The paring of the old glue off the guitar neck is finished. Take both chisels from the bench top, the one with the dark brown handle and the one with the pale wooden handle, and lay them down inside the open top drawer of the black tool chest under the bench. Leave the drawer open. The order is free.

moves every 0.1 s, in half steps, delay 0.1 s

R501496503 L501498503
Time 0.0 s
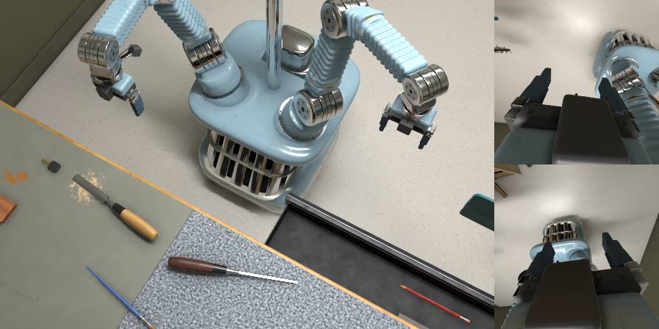C565 R405815439500600500414500551094e428783510 L583815410500600500414500551094e549781478

R501492503 L501492503
R499478502e500482500 L501478503e500482500
R499462502e500464500 L500460500e500464500
R502448501e501454498 L499448502e501454498
R502446501e502456497 L499446502e501456498
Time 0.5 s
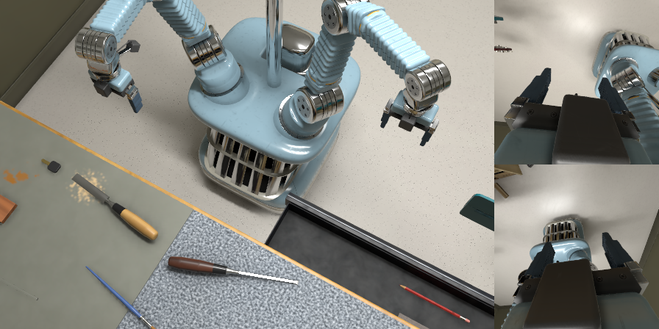C565 R405808439500600500414500551094e428777510 L583808410500600500414500551094e549775477

R501448503e501456498 L501448503e501456498
R501458503e499458502 L501458503e500458500
R499472502e497460505 L502472501e498460503
hold
hold
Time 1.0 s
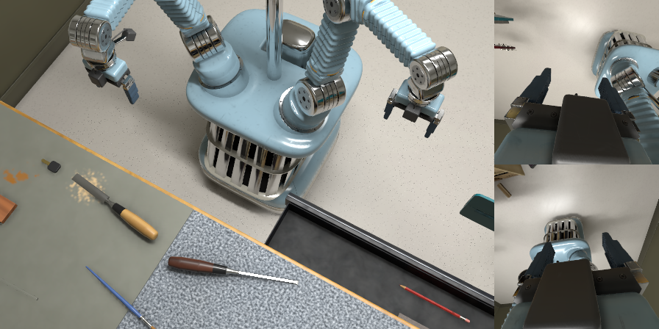C565 R404799438500600500414500551094e428767510 L583799410500600500414500551094e549765478

hold
hold
hold
L489494496497502501491
L476490486496502503500
L456482471493504505500
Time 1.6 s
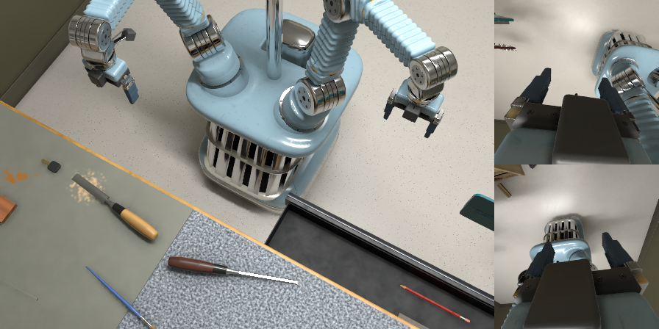C565 R404799438500600500414500551094e428767510 L581799409500600499414500552087e549765478

L436478458491506509500
L422472447487508511500
L414470441486510513500
L410470439486510513500
L408470440486510513500e505498471
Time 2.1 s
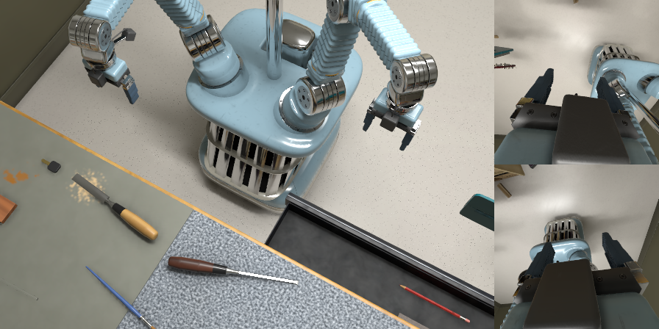C565 R404799438500600500414500551094e428767510 L565794397492599491417499556085e551765474

L408470440483510514500e504498468
L409470438483510514500e509500464
L410470439485510515500
L409470438485510515500
L409470438484510512500
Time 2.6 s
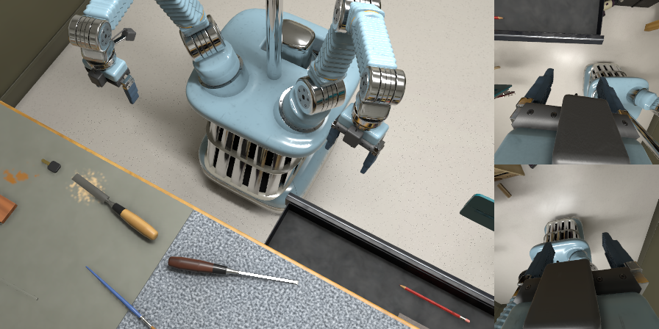C565 R404799439500600500414500551094e428767510 L538786379479595479424497565085e554765462

L407470437483510514500
L410472436483510514500
L410472436483510514500
L407474437483510514500
L405474436483510514500
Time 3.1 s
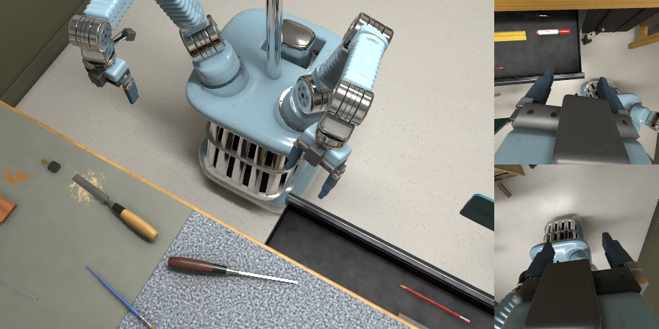C565 R404799439500600500414500551094e428767510 L516780364467590470430498571085e558768447

L408476435484510512500
L408478435483510514500
L406482434483510514500
L408486435483510514500
L406492434483512514500
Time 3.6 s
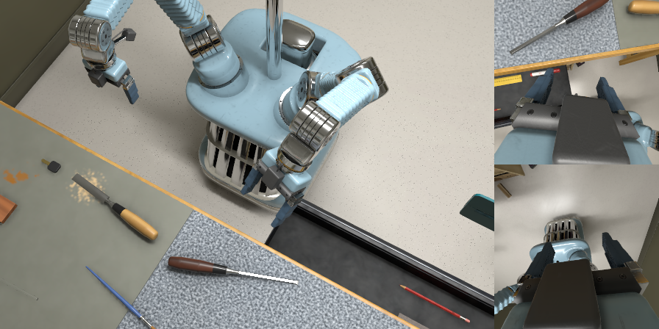C565 R404799438500600500414500551094e428767510 L491775347454581462437500577085e552776423

L408498435482512513500
L415506439483510511500
L427512446485510510500
L451512461489508508500
L471508477493504505500
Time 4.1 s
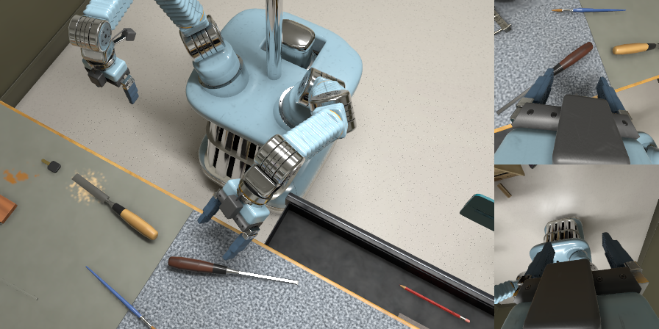C565 R404799439500600500414500551094e428767510 L468776331442570458445505583085e535785409

L487502490
L495498497497500501500
hold
hold
L502498501
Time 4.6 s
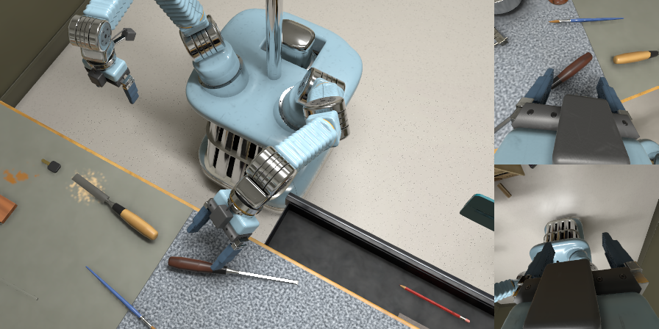C565 R404799439500600500414500551094e428767510 L464777328440567456446506584085e533786407

hold
L503496504
hold
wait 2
L496496495496502503500
L489500487495504504500
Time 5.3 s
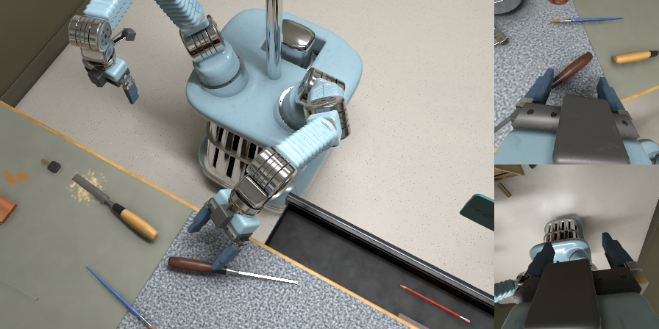C565 R404799439500600500414500551094e428767510 L464777328439566456447507584085e534786407

L476510477494508506500
L464518473493508508500
L467518477494504506500
L476516485495502504500
L484512491
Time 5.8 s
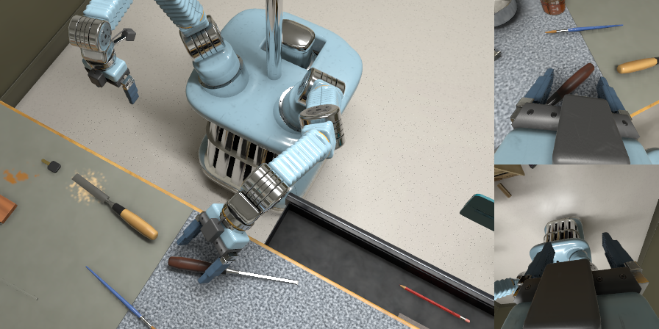C565 R404799439500600500414500551094e428767510 L457782322434561456450508586085e531790403

L490510494
L494504499
hold
hold
L501496503500500500484
Le497508494
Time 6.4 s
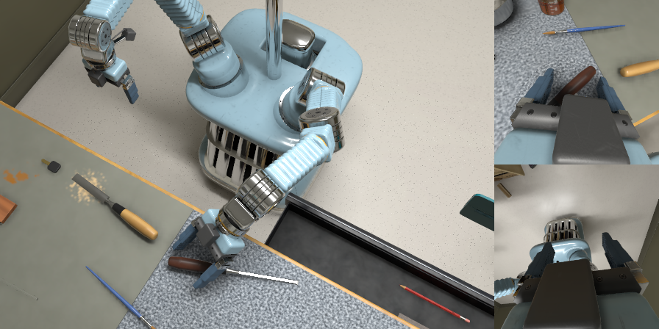C565 R404799439500600500414500551094e428767510 L455783320434561456450508586085e530791403

hold
hold
hold
L501498503500500500483
L502500501
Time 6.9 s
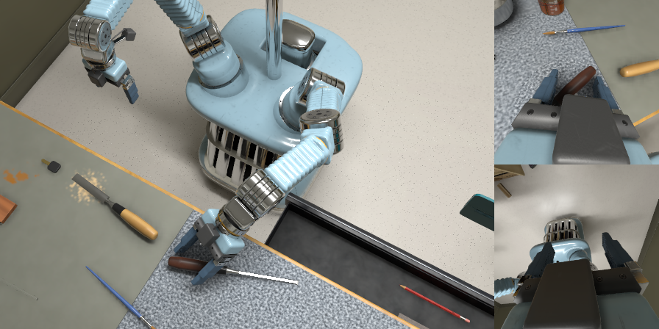C565 R404799439500600500414500551094e428767510 L455783321434561456450508586069e530792402

hold
hold
L499496502500500500484
hold
L501498503
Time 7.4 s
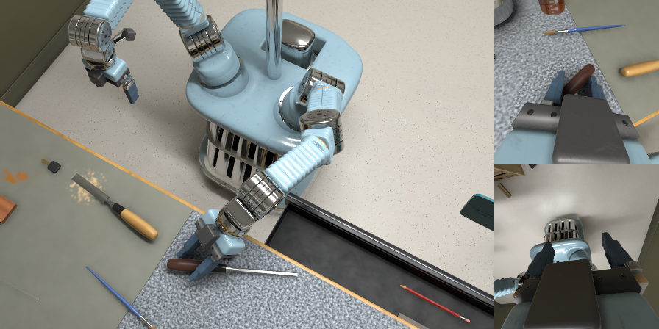C565 R404799439500600500414500551094e428767510 L455784320434561456450508587036e530792402

L501498503
hold
hold
L501498503500500500464
hold
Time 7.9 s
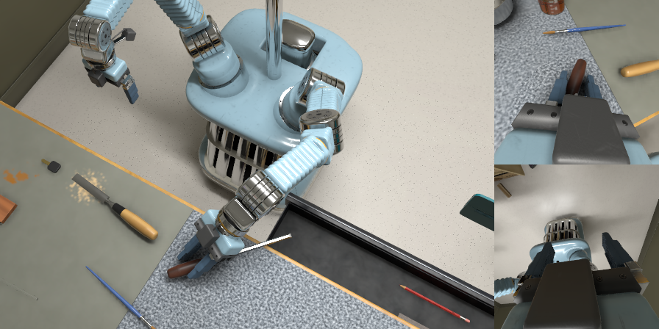C565 R404799439500600500414500551094e428767510 L455784320434561456450508586035e531792402

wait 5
L501496503
hold
L500496504
hold
hold
hold
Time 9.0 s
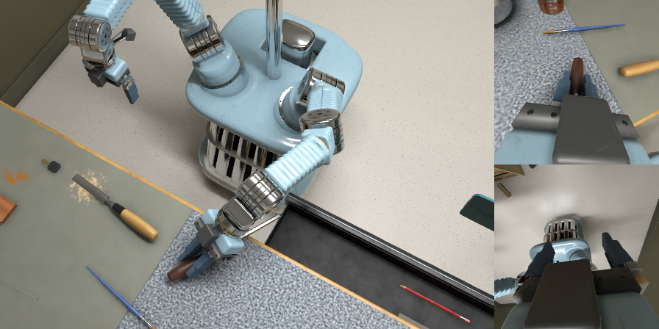C565 R404799439500600500414500551094e428767510 L455784321434561456450508587026e531792402

L506490506500502500500
L514484512500506500500
L525474521497512501500
L536466529497516501500
L555460542498522499500
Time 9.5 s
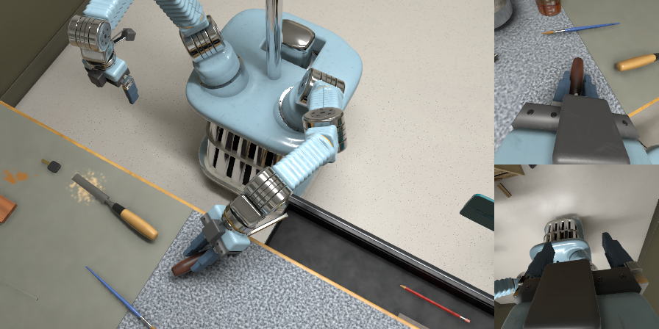C565 R404799438500600500414500551094e428767510 L460780324430560461457509590026e534791403

L569462552497528498500
L582472559496532500500
L589486563495532502500
L592504560495532502500
L593518559497532501500e596506526
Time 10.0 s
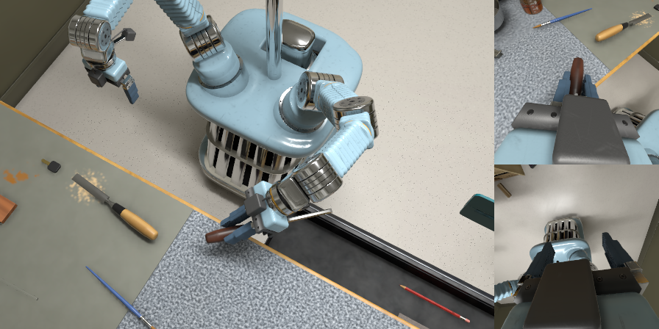C565 R404799439500600500414500551094e428767510 L481775338422559478482513598026e556787409

L588534551497534501500e588516519
L585550540496534500500e579524514
L577566527497532498500e567534503
L567580514498530499500e555542492
L555590503498530499500e545550481
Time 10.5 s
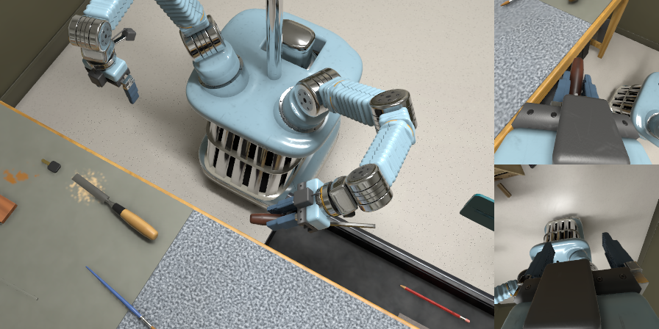C565 R405799438500600500414500551094e428767510 L500787347419558497508516598026e573792413

L545594493498528499500
L537596486498528499500
L531596485497526498500
L525598484497526498500
L518592485499524497500
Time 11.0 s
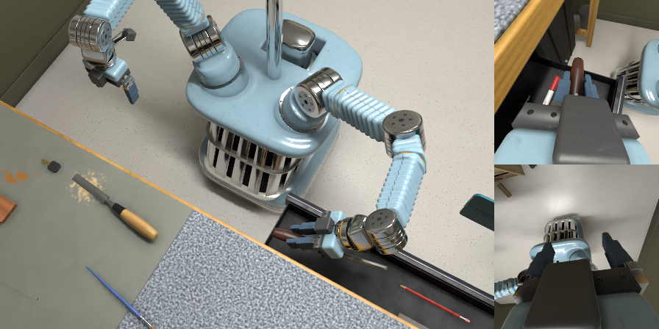C565 R405799438500600500414500551094e428767510 L511814343421559516533518593026e582806406

L511576488499520497500
L507558492498516499500
L505538496498512499500
L502524497501508498500
L501514498501504498500
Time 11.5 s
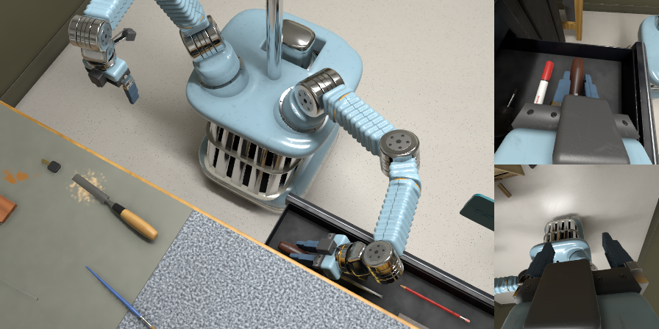C565 R405799438500600500414500551094e428767510 L514831340425560529547518586026e580817398

L500508500498502499500
L502506501498502499500
L502504501500502500500
L500500500501502503500
L499498502
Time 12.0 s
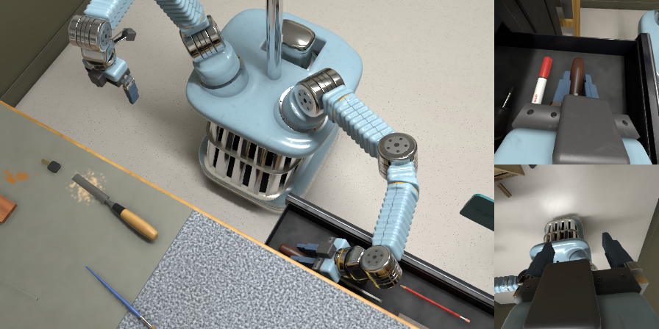C565 R405799439500600500414500551094e428767510 L514834340426560530550518585026e579819396

hold
L499498502500500500500
L499496502
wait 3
L499496502500500500510
hold
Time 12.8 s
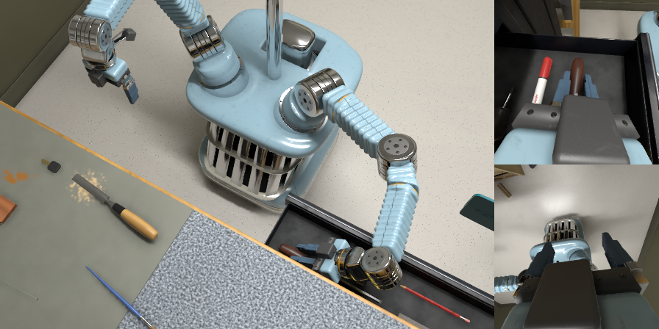C565 R405799438500600500414500551094e428767510 L514834340426560530550518585026e579819396

hold
hold
hold
L497492505
L495486509500498500500
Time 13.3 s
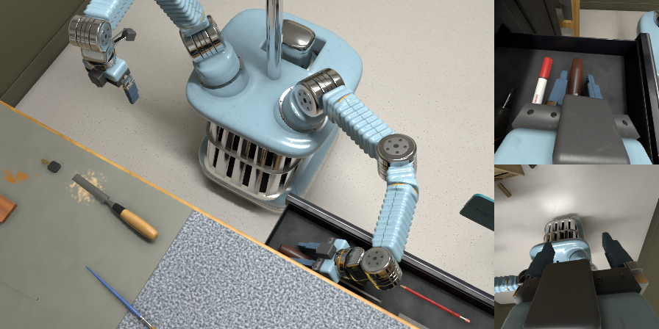C565 R405799438500600500414500551094e428767510 L514834340426560531550518585036e579819396

L490474515498494499500
L484460521498492499540
L474438531499488502540
L465420538499484502540
L459410541499482502540
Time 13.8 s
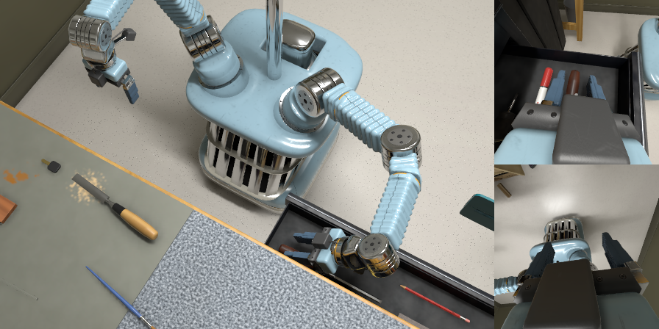C565 R405799438500600500414500551094e428767510 L509824345424560524543519588059e582809403

L452408542500482500500
L444408540500482500500
L441410536501484503500
L434412532501484503500
L430416527501484503500
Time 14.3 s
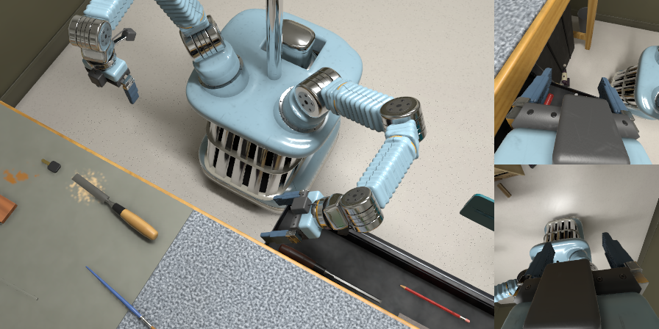C565 R405799438500600500414500551094e428767510 L496800355420559512528519594091e577794413

L424420522501484503500
L418424516501482503500
L411432508502482501500
L406440501503484502500
L400448490503484504500
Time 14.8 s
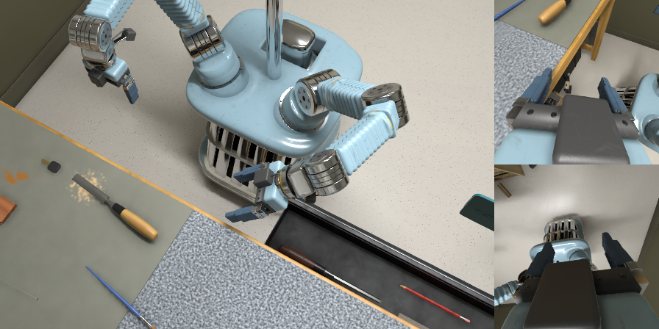C565 R404799439500600500414500551094e428767510 L476783359419559501514518597091e566787414

L397458484501484503500
L395470479502484501500
L393482475503484502500
L397496475503484502500
L407506478502486501500
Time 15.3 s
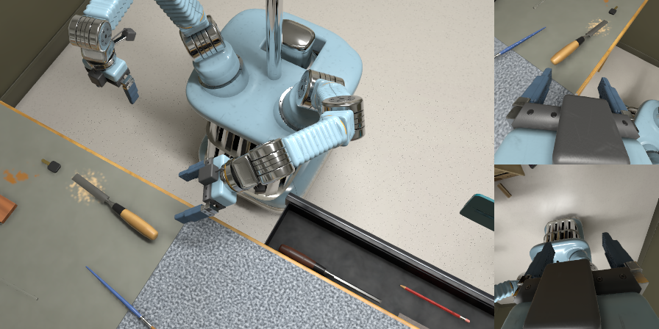C565 R404799438500600500414500551094e428767510 L449773354419557492500515599091e540786407

L432510483502488501500
L457510487
L481506494499496502500
L494502499
hold
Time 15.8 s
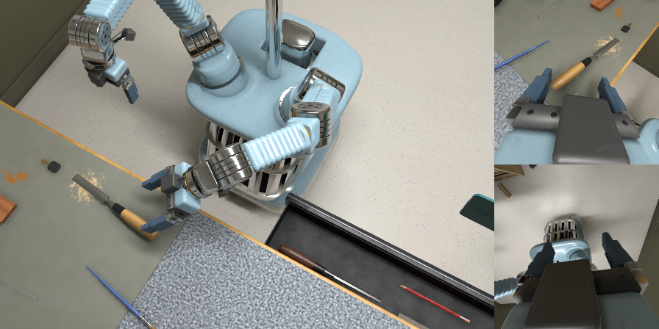C565 R404799439500600500414500551094e428767510 L433775350419557486492513599091e525789406

hold
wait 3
L503496499
hold
L502498501
hold
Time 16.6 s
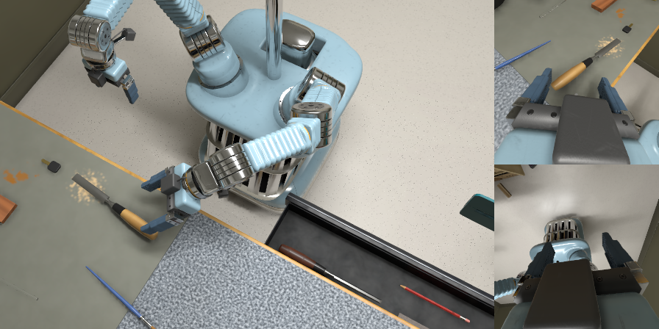C565 R404799439500600500414500551094e428767510 L433775350419557486491513599091e524789406

hold
L493500501502496501500
L481506497502494501500
L467514493503490499500
L456522492503490499500
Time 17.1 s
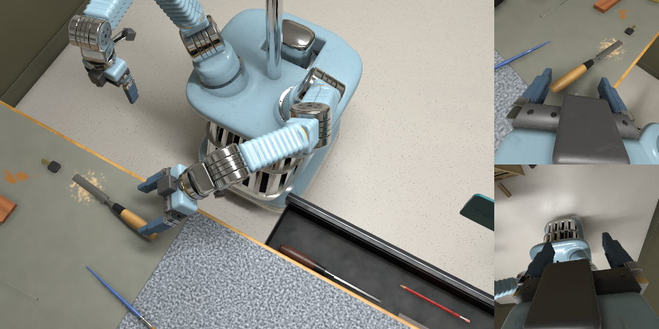C565 R404799439500600500414500551094e428767510 L429777349420557483487511599091e522790406

L460524494502494501500
L472522493
L481514497
L488510498
L496504500
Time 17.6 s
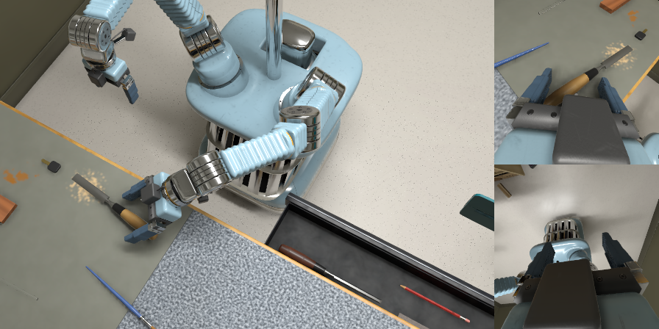C565 R404799439500600500414500551094e428767510 L422783347420557481485510598091e518792405

hold
hold
L501496503
L501496503500500500482
L502498501
hold
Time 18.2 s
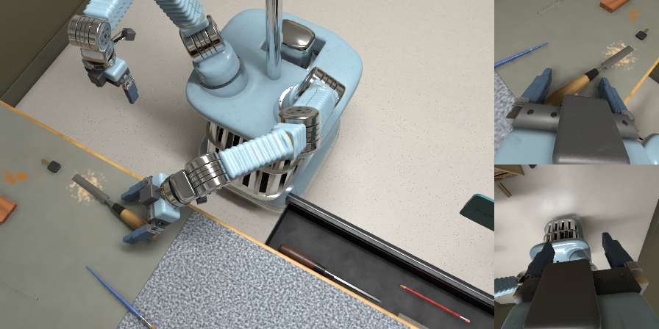C565 R404799439500600500414500551094e428767510 L421783347420557481485510598082e517792405

hold
L501498503500500500481
hold
hold
hold
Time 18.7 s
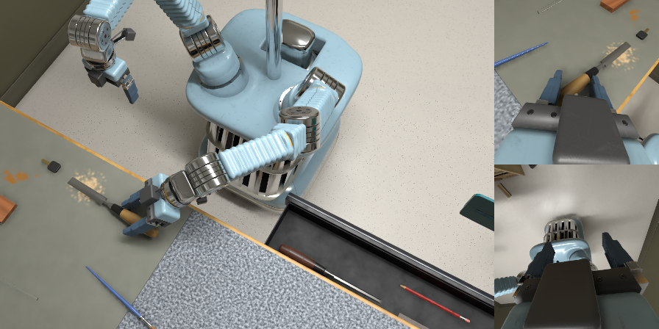C565 R404799439500600500414500551094e428767510 L421784347420557481485510598054e518792405

L501498503500500500482
hold
hold
L502496501
L502496501500500500464
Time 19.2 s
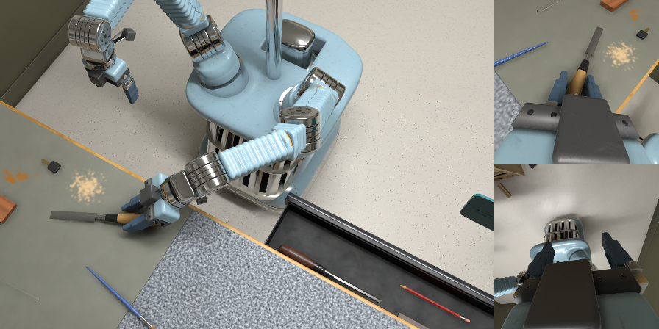C565 R404799439500600500414500551094e428767510 L421784347420557482485510598036e518792405

hold
hold
hold
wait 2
L507492504500494500500
L515486506498486499500
